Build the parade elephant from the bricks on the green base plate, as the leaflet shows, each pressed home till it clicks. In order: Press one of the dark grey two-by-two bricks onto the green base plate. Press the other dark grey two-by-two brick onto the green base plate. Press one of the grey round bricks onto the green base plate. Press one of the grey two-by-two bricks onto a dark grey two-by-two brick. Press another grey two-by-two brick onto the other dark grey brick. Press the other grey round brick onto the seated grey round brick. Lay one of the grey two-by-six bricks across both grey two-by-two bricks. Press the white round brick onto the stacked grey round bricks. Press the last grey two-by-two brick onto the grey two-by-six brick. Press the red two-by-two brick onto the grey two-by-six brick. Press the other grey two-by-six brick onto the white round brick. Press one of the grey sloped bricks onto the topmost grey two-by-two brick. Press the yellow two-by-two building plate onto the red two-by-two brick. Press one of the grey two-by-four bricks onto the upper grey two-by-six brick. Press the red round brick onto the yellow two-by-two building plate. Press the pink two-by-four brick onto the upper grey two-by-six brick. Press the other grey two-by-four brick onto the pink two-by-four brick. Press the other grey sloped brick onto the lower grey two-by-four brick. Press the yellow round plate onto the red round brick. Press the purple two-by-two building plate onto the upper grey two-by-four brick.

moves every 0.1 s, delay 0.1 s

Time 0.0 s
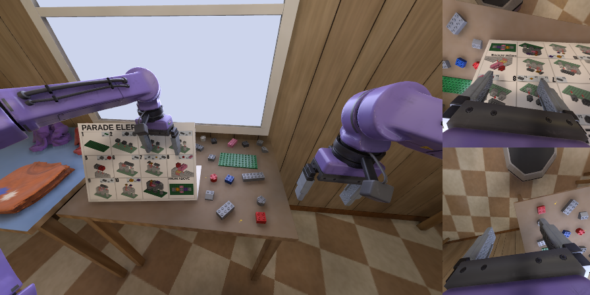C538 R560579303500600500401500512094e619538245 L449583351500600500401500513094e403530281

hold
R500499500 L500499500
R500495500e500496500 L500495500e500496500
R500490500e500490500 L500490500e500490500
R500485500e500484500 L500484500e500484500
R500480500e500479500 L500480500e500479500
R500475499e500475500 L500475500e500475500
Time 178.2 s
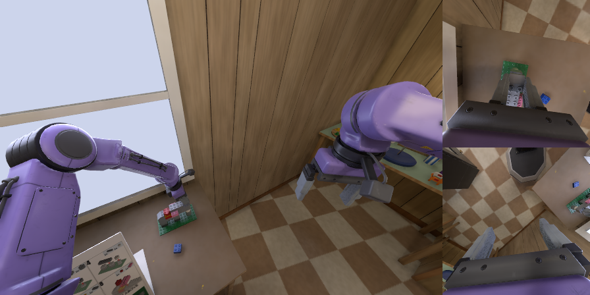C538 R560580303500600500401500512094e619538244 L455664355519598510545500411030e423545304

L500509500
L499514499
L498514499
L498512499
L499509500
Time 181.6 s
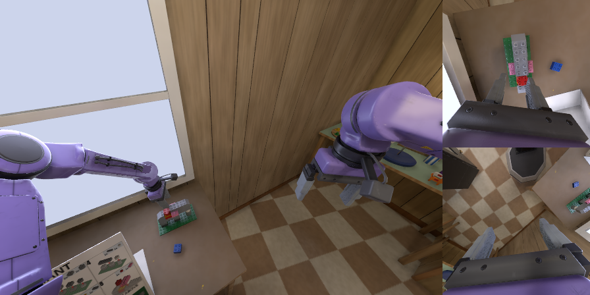C538 R560580303500600500401500512094e619538244 L429663347515599501505501400042e400547293

L430522465501545507500e459518473
L433522460502545507500e461515468
L435523457502544507500e464514465
L438524454503541506500
L442526453503538505500
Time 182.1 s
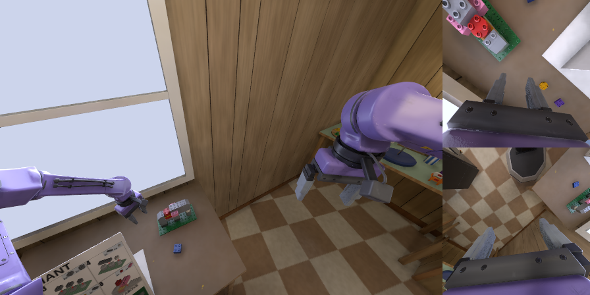C538 R560580303500600500401500512094e619538244 L400672332505600498445501417042e383554279

L449532456502530504500
L458538463502523503500e480525478
L471540475501514502500e485529487
L483536485e489529493
L492524493500503501500e494520497
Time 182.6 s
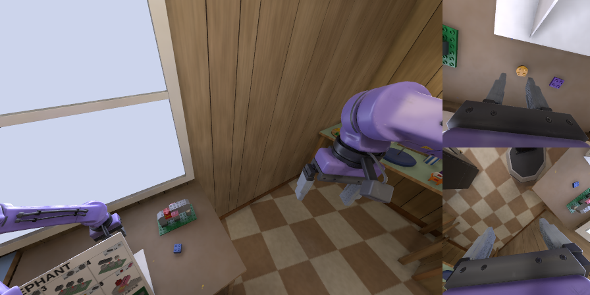C538 R560580303500600500401500512094e619538244 L382686317501600500418501442042e375563270

L497512497e498511501
Le500504502
hold
hold
hold
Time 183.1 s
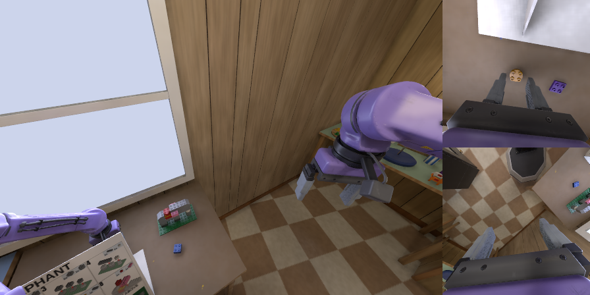C538 R560580303500600500401500512094e619538244 L381691316500600500417500444042e374566270

L500505500
L501510500
L501513500
L500514499e497514498
L500515500
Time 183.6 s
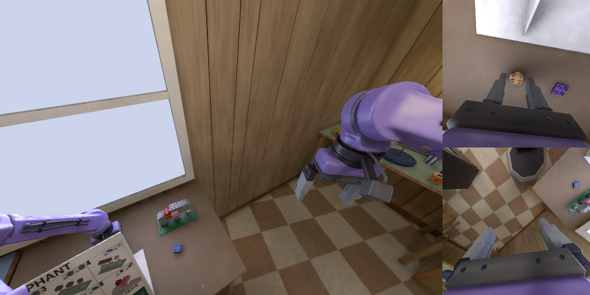C538 R560580303500600500401500512094e619538244 L381695316500600500417500444042e374569270

L500514499
L500510500
L500505500500500500477
hold
hold
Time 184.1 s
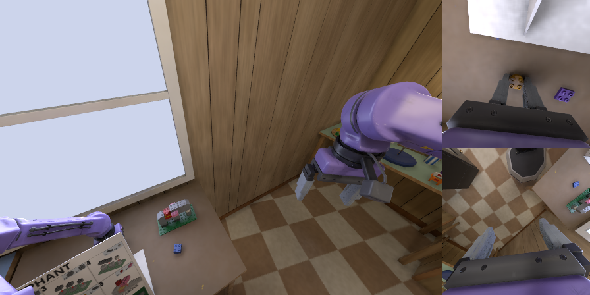C538 R560580303500600500401500512094e619538244 L381698316500600500417500444030e373573271

hold
L500497500
L502483502501501500500
L506466507500504500500e500475492
L518454520500515500500e503472497
L531451532499529500500e506477504
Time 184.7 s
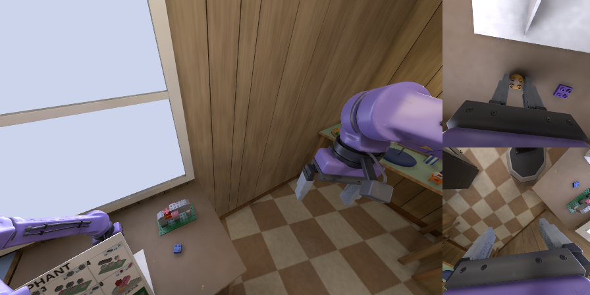C538 R560580303500600500401500512094e619538244 L382692317500600501416500446030e374567269

L542455542499544500500e509488514
L548460546500555500500e512493521
L552465543500561500500e514494524
L555466537500563500500e517492526
L560466529500564500500e518490525
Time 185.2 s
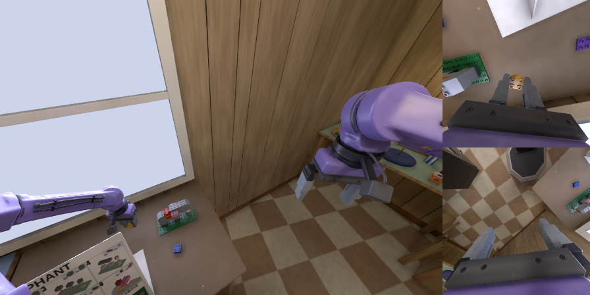C538 R560580303500600500401500512094e619538244 L400674334500600500401500511030e379562277

L564466523500564499500e520489525
L567471518500559499500e523489526
L566478514500552499500e526491528
L553495509500537500500e524497526
L536508506500523499500
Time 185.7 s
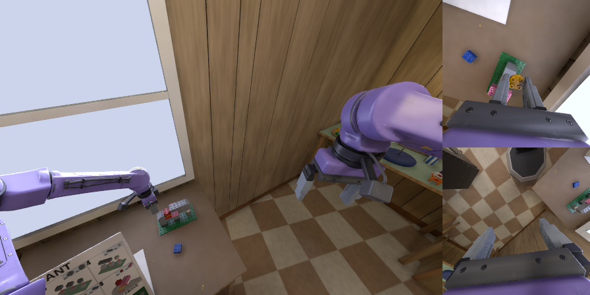C538 R560580303500600500401500512094e619538244 L426662343500600500443500582030e388558289

L518513503
hold
hold
hold
hold
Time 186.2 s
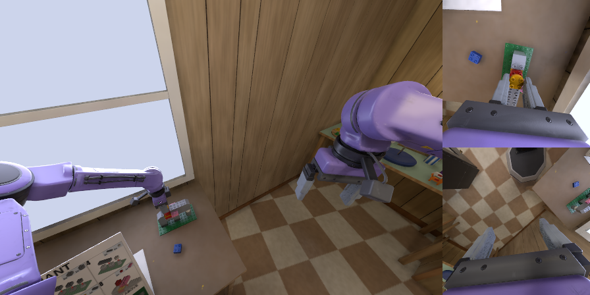C538 R560579303500600500401500512094e619538244 L433666344500600500455500589030e391559292

hold
L500506500500500501500
L500511500
L500512500
L501510500501500500500
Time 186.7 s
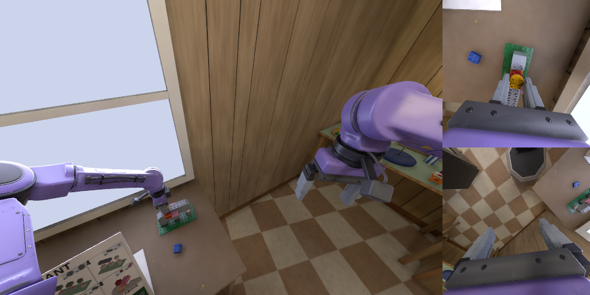C538 R560579303500600500401500512094e619538244 L433668344500600500455500589030e392560293

L501507501
L501506500
L500505500
L500505500
L500506500
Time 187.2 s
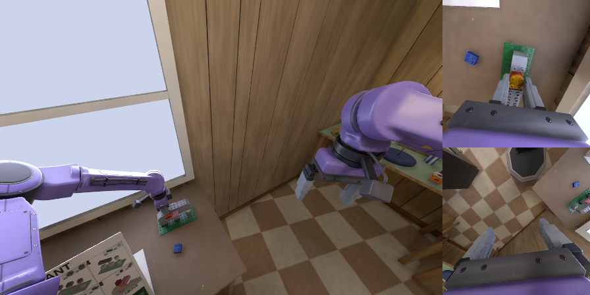C538 R560579303500600500401500512094e619538244 L433670344500600501455499589030e393561294

L500508500
L500509500
L500510500
hold
hold
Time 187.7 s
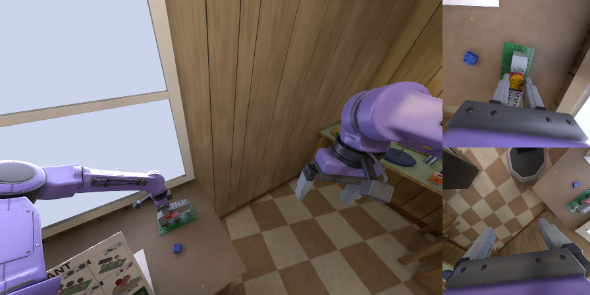C538 R560579303500600500401500512094e619538245 L433671345500600501455499589030e393561296

hold
hold
L500504500
L500501500500500500500
hold
L500500500500500500517
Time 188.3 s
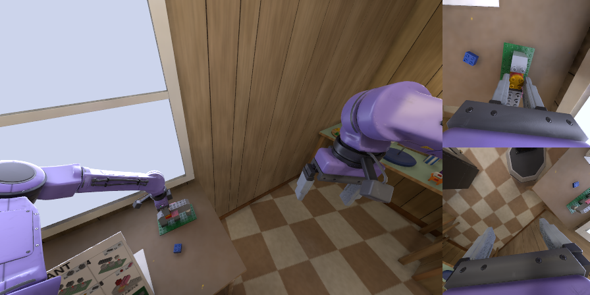C538 R560579303500600500401500512094e619538244 L433671344500600501455499589030e393561295

hold
hold
hold
L498499499
L490492494500497500500
L478487488500492500500e478497478
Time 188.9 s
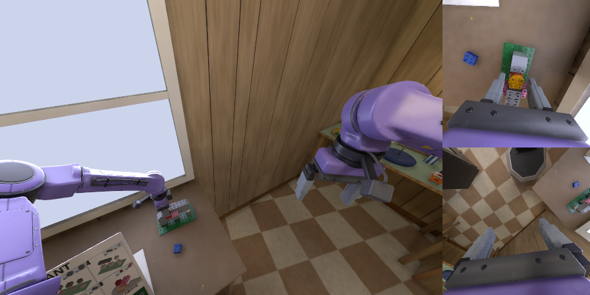C538 R560579303500600500401500512094e619538244 L433671344500600501455499589047e392561294

L459492479500482500500
L443503470500473500500
L433513464500464500500
L430517462500458500495e460519442
L432519462499454500500
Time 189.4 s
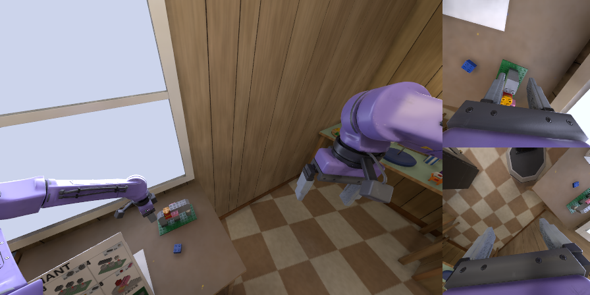C538 R560580303500600500401500512094e619538244 L413671334499600501428499570047e377563275

L435520462499452500500e481502459
L436521462499451500500e500476485
L432520461499450500500e513461506
L428518462499451500500e516465513
L427517464500454501500e509481507
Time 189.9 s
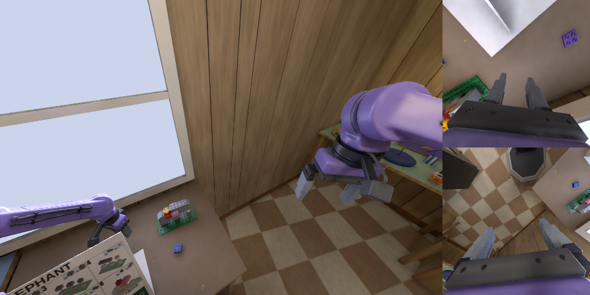C538 R560579303500600500401500512094e619538244 L386679318501600500400501508042e375557268

L429518465500460501500e501498501
L434520467500466501500e495509496
L448522473500476501500e493517497
L463523480500485501500e493519497
L480517489500492501500
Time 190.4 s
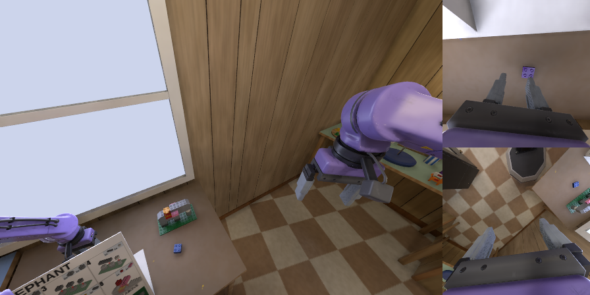C538 R560580303500600500401500512094e619538244 L359688305500600500409500458042e374560267

L491510495
hold
hold
hold
L501504500
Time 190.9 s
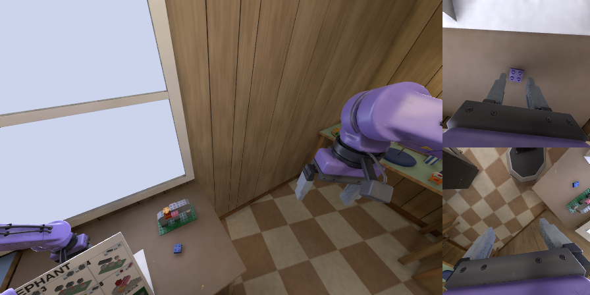C538 R560580303500600500401500512094e619538244 L356691303500600500412500453042e373562267

L501509500500501500500
L501514500
L500515500
L500515499
L500514499
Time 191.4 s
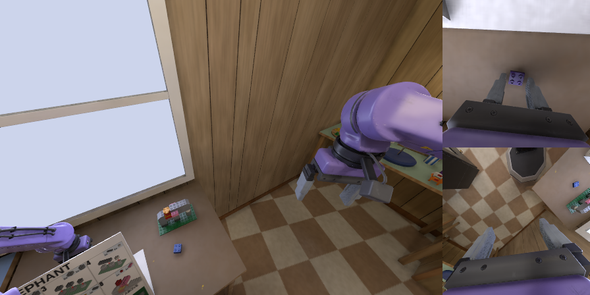C538 R560580303500600500401500512094e619538244 L356696303500600500411500454042e373567267

L500510499
L500505500500500500477
hold
hold
L500500500
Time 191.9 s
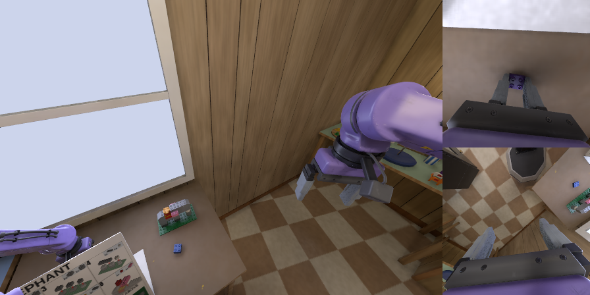C538 R560580303500600500401500512094e619538244 L356699302500600500411500454031e372569267

L500497500
L502485501500501500500
L506470504501503500500
L521460512501514500500
L538459519500527500500e515461509
L551466525499541500500e515469510
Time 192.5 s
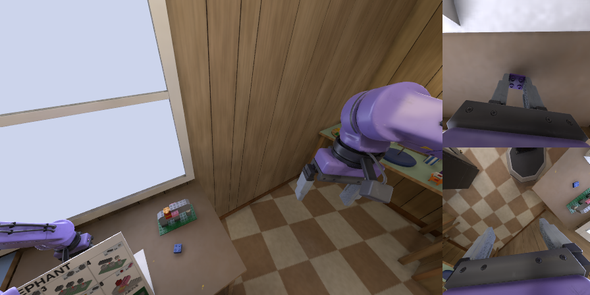C538 R560580303500600500401500512094e619538244 L361688306500600501406500466031e376558269

L556473529499550500500e513479510
L556479529499556500500e509487508
L555481529500558500500
L554482529500559500500
L556482529500558500500e504501508
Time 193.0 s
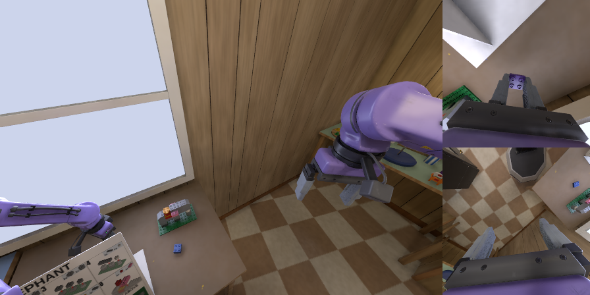C538 R560580303500600500401500512094e619538244 L384678318499600500409499543031e380552273

L559481530500555500500
L561480532500550499500
L563479533500536499500
L563479534500521500500
L565479534500509500500e531492534
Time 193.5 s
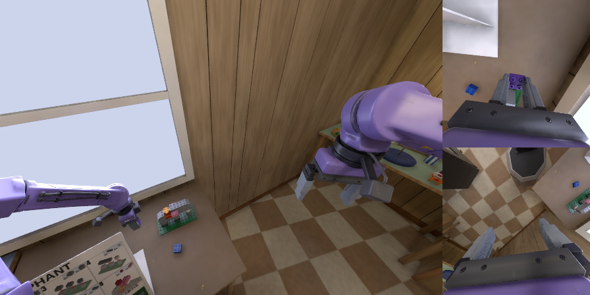C538 R560579303500600500401500512094e619538244 L409669331499600500453500588031e386551282

L565479534
L566479533
L565480533
L563486532
L557494529
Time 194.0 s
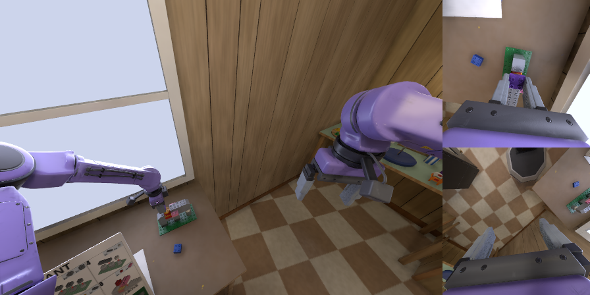C538 R560580303500600500401500512094e619538244 L436661345499600500455500590031e402548296

L543506522
L527515514
L512515507
hold
hold
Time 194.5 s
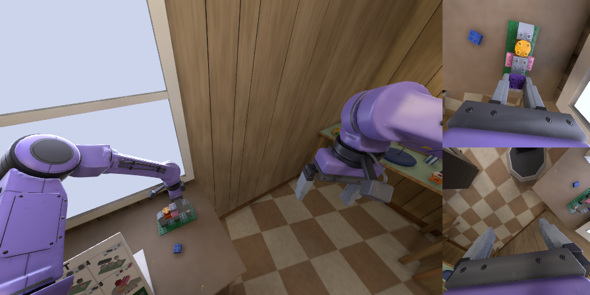C538 R560580303500600500401500512094e619538244 L447665351499600500455500589031e412551303

hold
L500500500
hold
L500501500
L500504500e497505501
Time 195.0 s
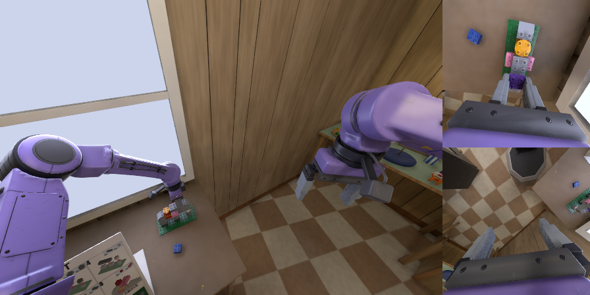C538 R560580303500600500401500512094e619538244 L447665351499600500455500589031e412551303

L500505500e497506501
L500506501e498506502
L499506501e500504502
L500506501e501503502
L500506500e501502501
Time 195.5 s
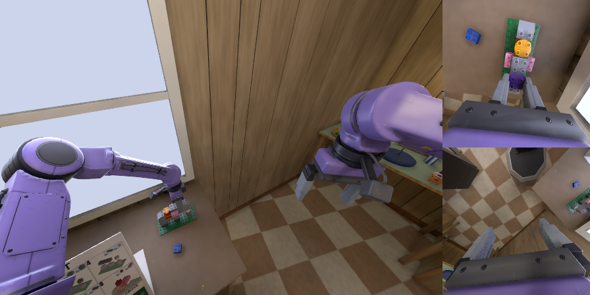C538 R560580303500600500401500512094e619538244 L447667352499600500455500589031e412554304

L500507500
L500509500500501499500
L500510500
L500509500
L500509500500500500500
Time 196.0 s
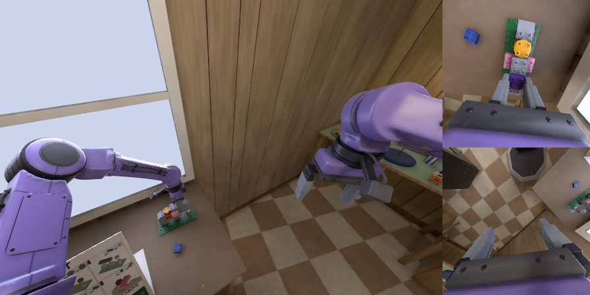C538 R560580303500600500401500512094e619538245 L447668352500600501455499590031e412554305

hold
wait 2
L500505500
L500501500
hold
L500500500500500500517
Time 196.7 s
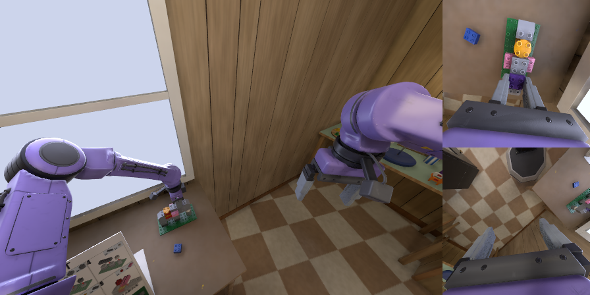C538 R560580303500600500401500512094e619538244 L447668352500600501455499589031e412554304

hold
hold
hold
L500498499
L500485500
L500469500
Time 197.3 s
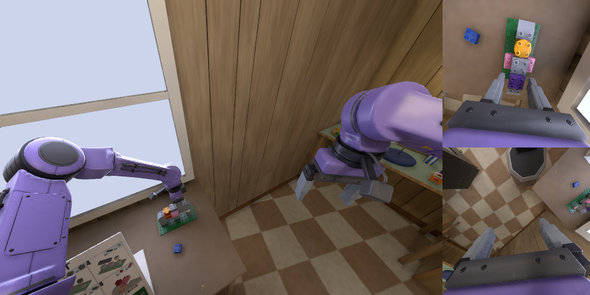C538 R560580303500600500401500512094e619538244 L447667351500600501455499589048e412553303

L500453500
L500446499500500500540
L500449499500500500540e489477481
L500459499500500500534
L500475500
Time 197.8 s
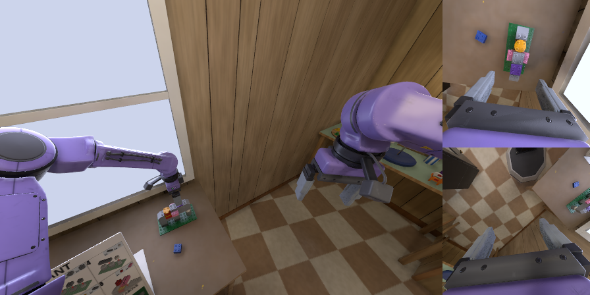C538 R560580303500600500401500512094e619538244 L447647352500600501455499589094e408543296

L500488500499500500500
hold
hold
hold
hold
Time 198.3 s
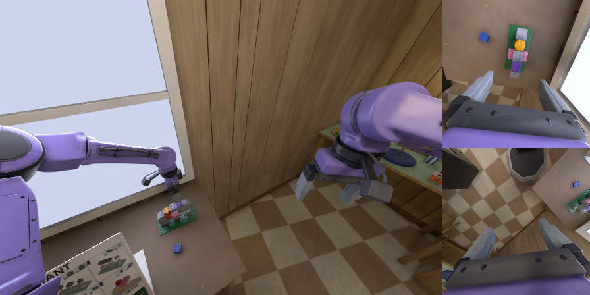C538 R560580303500600500401500512094e619538244 L447644351500600501455499590094e407542295

hold
hold
hold
hold
hold
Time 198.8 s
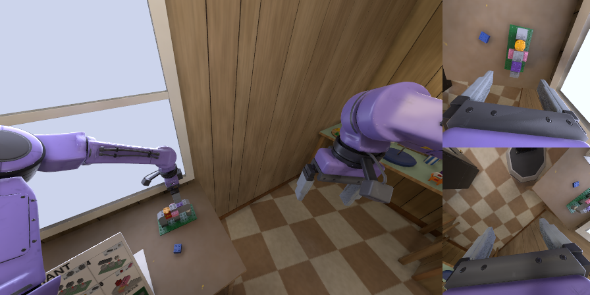C538 R560580303500600500401500512094e619538244 L447644351500600501455499589094e407542295

done
